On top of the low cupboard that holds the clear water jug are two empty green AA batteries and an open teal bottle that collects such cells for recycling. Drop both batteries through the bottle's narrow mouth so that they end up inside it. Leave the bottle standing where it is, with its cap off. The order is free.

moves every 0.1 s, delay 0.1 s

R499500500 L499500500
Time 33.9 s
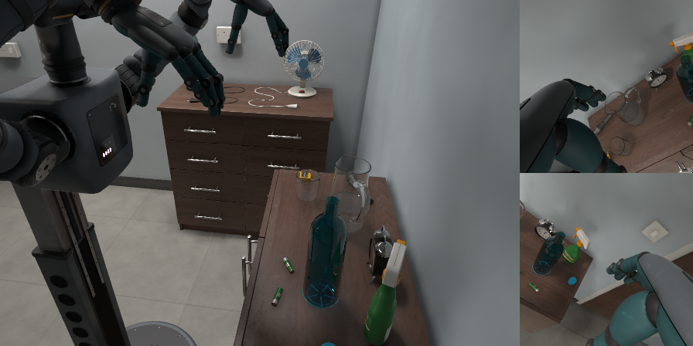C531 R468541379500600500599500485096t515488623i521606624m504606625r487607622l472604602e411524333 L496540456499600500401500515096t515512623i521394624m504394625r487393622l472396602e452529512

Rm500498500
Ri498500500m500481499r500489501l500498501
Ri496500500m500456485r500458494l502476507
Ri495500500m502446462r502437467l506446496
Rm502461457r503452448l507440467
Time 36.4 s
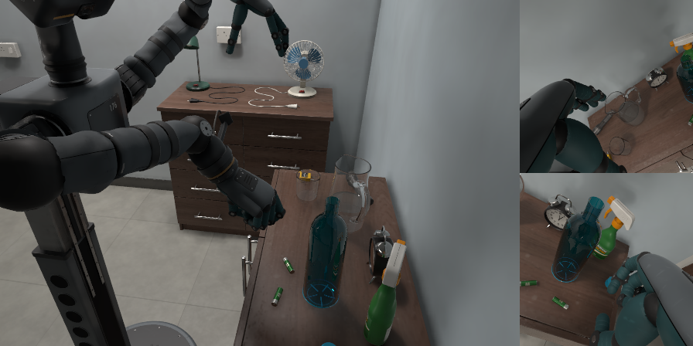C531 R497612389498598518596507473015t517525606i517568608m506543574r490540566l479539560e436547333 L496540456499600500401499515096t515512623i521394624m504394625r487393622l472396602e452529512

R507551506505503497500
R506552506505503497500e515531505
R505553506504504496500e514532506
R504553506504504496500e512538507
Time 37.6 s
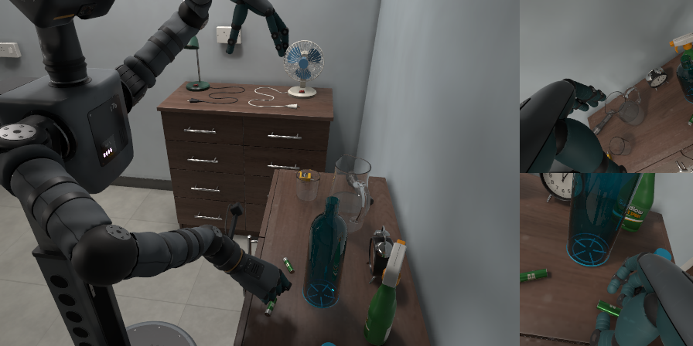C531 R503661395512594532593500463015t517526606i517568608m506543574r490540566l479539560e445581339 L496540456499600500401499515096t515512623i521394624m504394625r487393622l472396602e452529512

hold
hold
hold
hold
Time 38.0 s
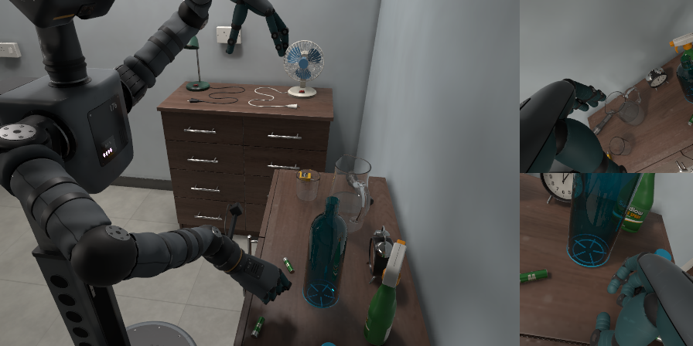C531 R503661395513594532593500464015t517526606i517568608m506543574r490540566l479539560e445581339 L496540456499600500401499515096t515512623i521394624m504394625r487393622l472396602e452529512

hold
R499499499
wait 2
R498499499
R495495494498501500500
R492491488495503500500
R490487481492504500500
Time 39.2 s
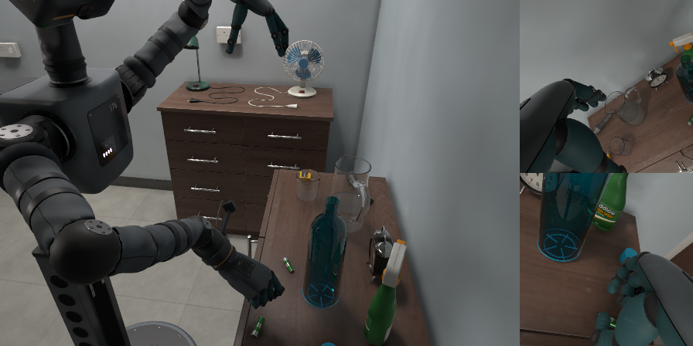C531 R498654383511598515591496459015t517526606i517568608m506543574r490540566l479539560e442573334 L496540456499600500401499515096t515512623i521394624m504394625r487393622l472396602e452529512

R494507478491498507500e498498498
R496513487493497506500e499510500 L499500500
R498514494496498503500e500512501
R499509498498499501500
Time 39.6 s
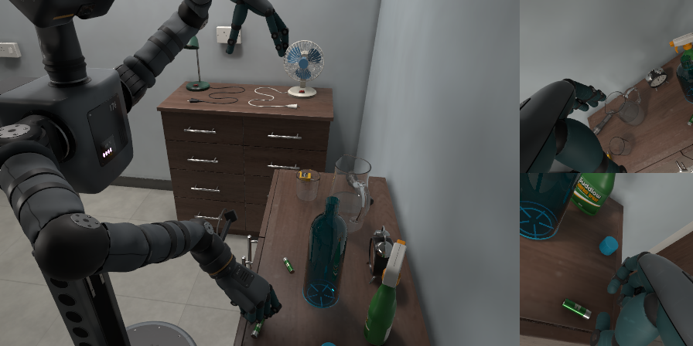C531 R495655372501600502592500462015t517526606i517568608m506543574r490540566l479539560e440572333 L496540456499600500401499515096t515512623i521394624m504394625r487393622l472396602e452529512

hold
R499500501
hold
hold
hold
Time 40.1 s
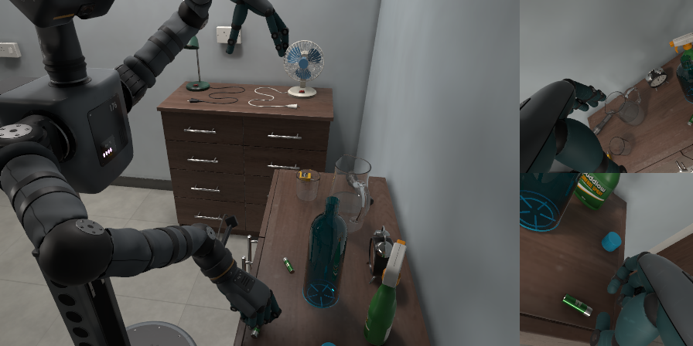C531 R495658372500600500593500463015t517526606i517568608m506543574r490540566l479539560e440573333 L496540456499600500401499515096t515512623i521394624m504394625r487393622l472396602e452529512

R500506501
R501514503
R501521504
R501525504500501500500
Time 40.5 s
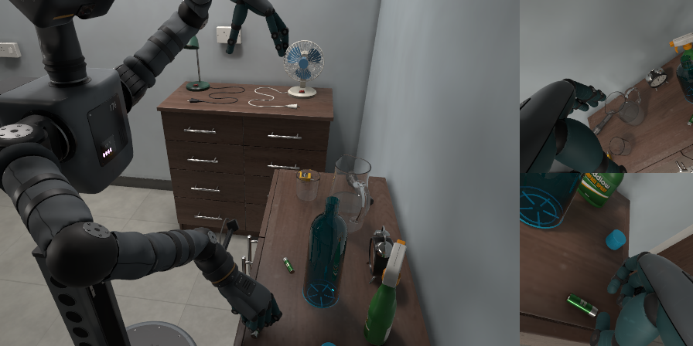C531 R496662372500600500593500463015t517526606i517568608m506543574r490540566l479539560e441576334 L496540456499600500401500515096t515512623i521394624m504394625r487393622l472396602e452529512

R500524504e508515512
R500521502500500500500e506512510
R500516501e503511507
R499511501e502508505
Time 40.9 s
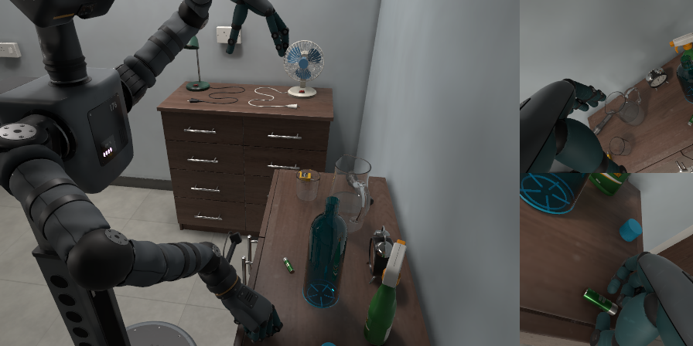C531 R497673374499600500593501462015t517526606i517568608m506543574r490540566l479539560e444583339 L496540456499600500401499515096t515512623i521394624m504394625r487393622l472396602e452528512

R499505500
hold
R498501500
Rt501502500i500498500
Rt501505500i501496500
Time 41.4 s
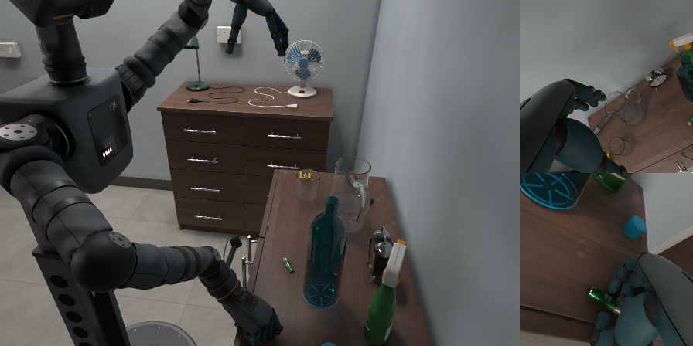C531 R497674374500600500593500462014t517526606i517567607m506543574r490540566l479539560e444584339 L496540456499600500401500515096t515512623i521394624m504394625r487393622l472396602e452528512

hold
Ri500496501
Rt500502500i500496501
Ri500496501
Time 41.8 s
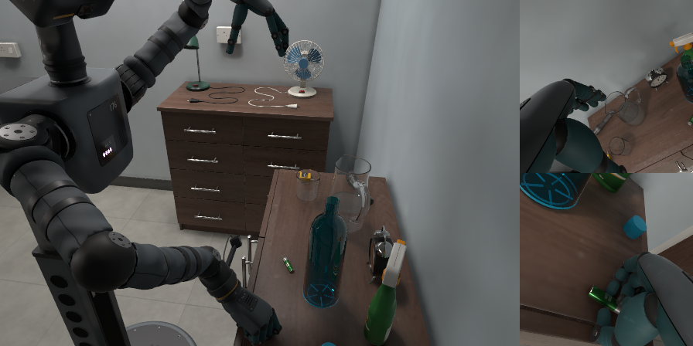C531 R497674374500600500593500462007t518531606i518563607m506543574r490540566l479539560e444584339 L496540456499600500401499515096t515512623i521394624m504394625r487393622l472396602e452529512

Rt500502500i500495500
Rt500503500i500495500
Rt500503500
Rt500500499i500499499r500500499
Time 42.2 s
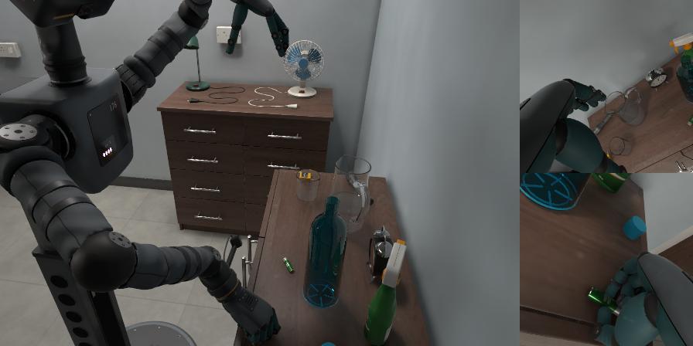C531 R497674374500600500593500462003t517533607i518559608m506543574r490540566l479539560e444584339 L496540456499600500401499515096t515512623i521394624m504394625r487393622l472396602e452528512

Rt501503498i501497498m500500498r500500497l500500498
Rt501505497i501495497m500500497
Rm500500497r500500497l501500497
Rt500505498m500500497r500500497
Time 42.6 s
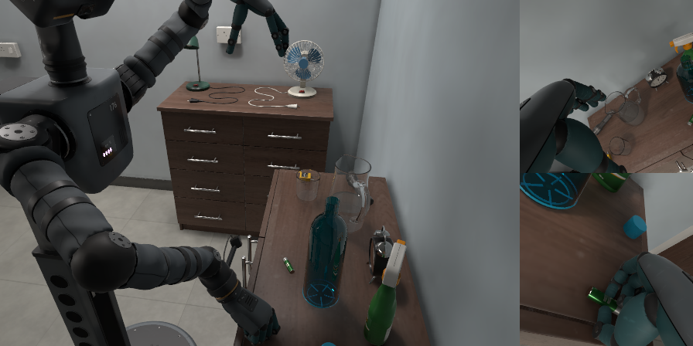C531 R497675374500600500593500462002t518533606i519559606m506543572r490540564l479539558e444584339 L496540456499600500401499515096t515512623i521394624m504394625r487393622l472396602e452529512

Ri501495499m500500497r500500497l501501498
Rm500500497r500500497l500500498
Rm500500497r500500497l500500498
R499499500
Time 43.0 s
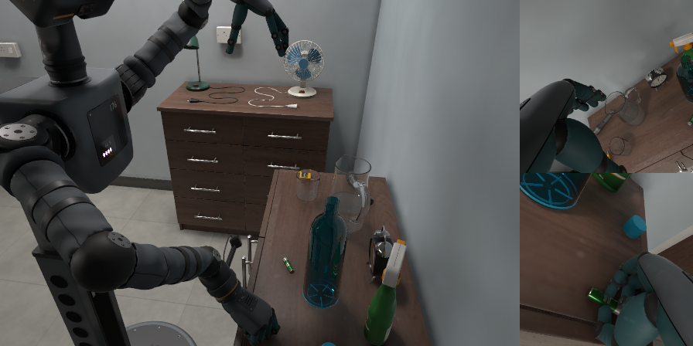C531 R497675374500600500592500462002t518534606i519559607m506543568r490540560l479540555e444584339 L496540456499600500401499515096t515512623i521394624m504394625r487393622l472396602e452528512

R499494501498499499500t501505498m500500497r500501497l500501498
R500486501496498498500
R501475502493497496500
R502467504490495495500m500501498r499501499l500501498e506483501
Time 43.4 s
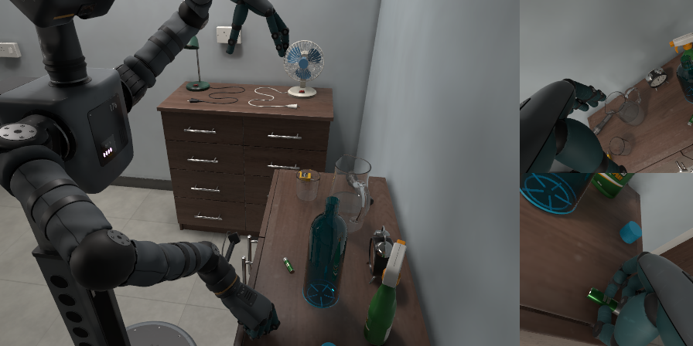C531 R497670374502600496593497464002t518534606i519558608m506543565r491541557l479541553e444583339 L496540456499600500401499515096t515512623i521394624m504394625r487393622l472396602e452529512

R504461506488493495500e509478504
R506457507486493495500e510479507
R508456508485493496500m500501499r500502499e511477509
R509457508485492496500e512478513
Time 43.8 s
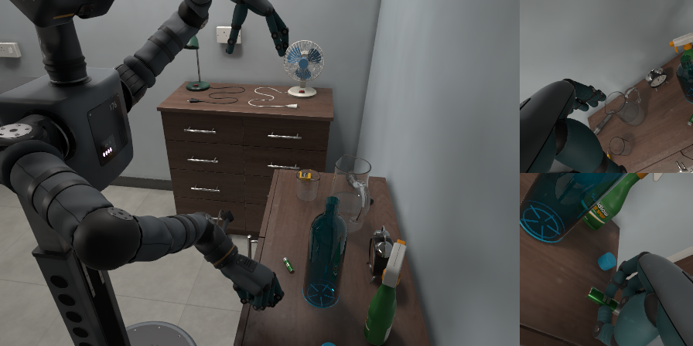C531 R500652376511597477595483476003t518534606i519558608m506544563r490542556l478541551e447574340 L496540456499600500401499515096t515512623i521394624m504394625r487393622l472396602e452528512

R510457509484492496500e511475514
R510457509484492497500e510475514
R511458509485492498500e508476514
R512458509485492498500e507477516
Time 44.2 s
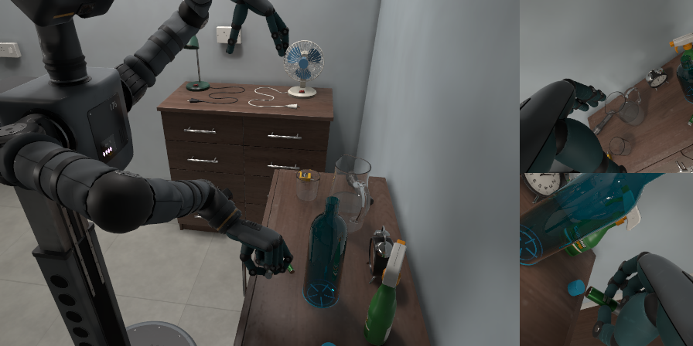C531 R506631379521587455596474495003t518534606i519558607m506545562r490543556l478541551e453560347 L496540456499600500401499515096t515512623i521394624m504394625r487393622l472396602e452528512

R513459509484492497500e506475517
R513460510484492498500
R514461510484493498500
R514463511485493498500
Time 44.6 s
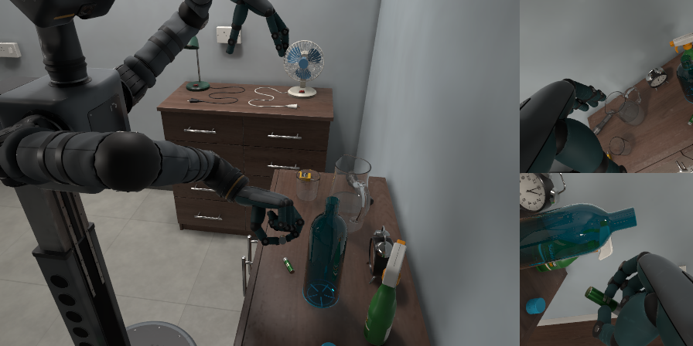C531 R511614383529574440595472511003t518534606i519558607m506545562r490543556l478541551e454552352 L496540456499600500401499515096t515512623i521394624m504394625r487393622l472396602e452529512

R515465511485492499500e502480518
R516468510484492499500e501481519
R517471510484493498500
R517474511484493498500e503494515
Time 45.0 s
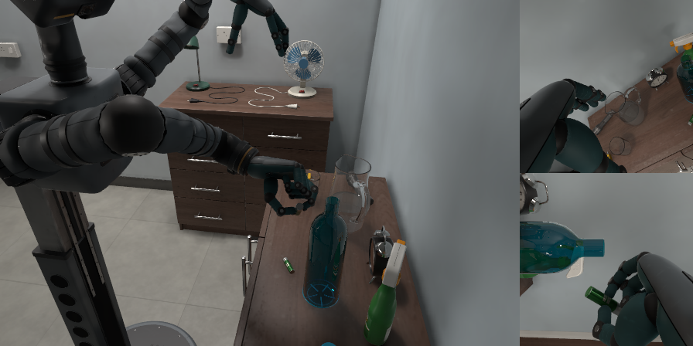C531 R519599387538557428592475529003t518534606i519558607m506545562r490543556l478541551e455543360 L496540456499600500401499515096t515512623i521394624m504394625r487393622l472396602e452528512

R517478511484493498500e505503510
R517482510484493498500e507511507
R517485509484494498500e507512508
R516488509484494498500e506510509
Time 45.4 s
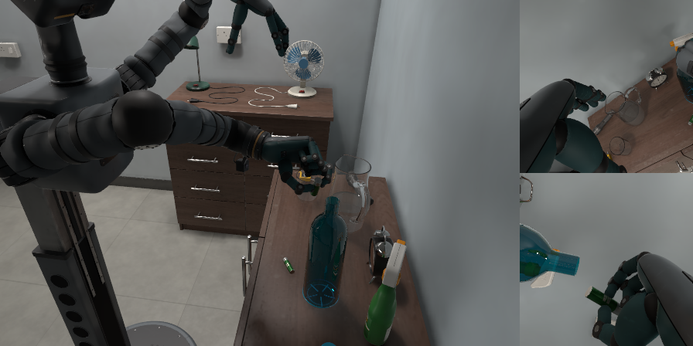C531 R528589392547537420588482543003t518534606i519558607m506545562r490543556l478541551e457543365 L496540456499600500401499515096t515512623i521394624m504394625r487393622l472396602e452528512

R514492509484494498500e506511509
R512497507483494497500e506514507
R510502505484494497500e506517505
R508505503486495497500e506518504
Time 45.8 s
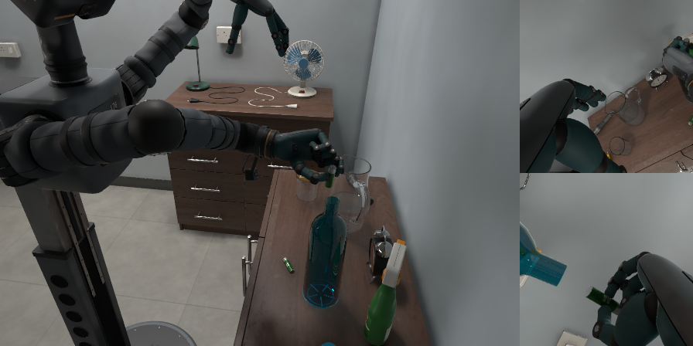C531 R535585396555514418584492554003t518534606i519558607m506545562r490543556l478541551e459548369 L496540457499600500401499515096t515512623i521394624m504394625r487393622l472396602e452529512

R505506502490496497500e504515501
R502506501493497498500e503513501
R500504499496499499500
hold
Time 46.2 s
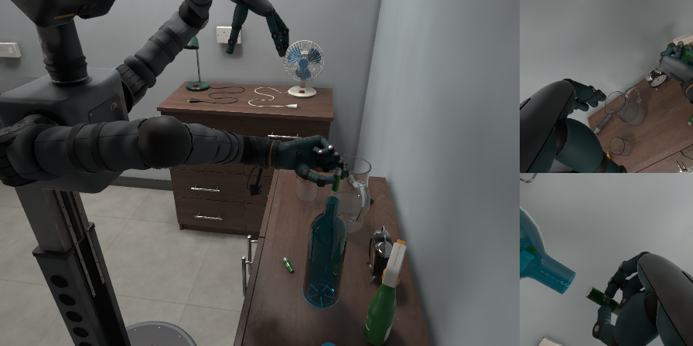C531 R538587397559500419581498559003t518534606i519558607m506545562r490543556l478541551e461554370 L496540456499600500401499515096t515512623i521394624m504394625r487393622l472396602e452529512

hold
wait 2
R498499498
hold
hold
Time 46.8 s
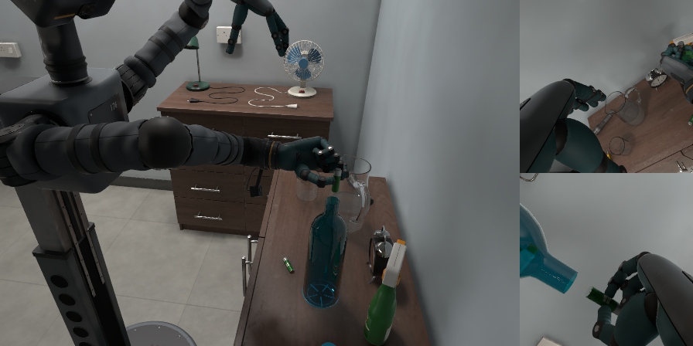C531 R538587397559500419581498559003t518534606i519558607m506545562r490543556l478541551e461554370 L496540456499600500401499515096t515512623i521394624m504394625r487393622l472396602e452528512

R498500499
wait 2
R498503499
R497507499499500499500e502511500
R497511499e502516498
R498512499e502517499
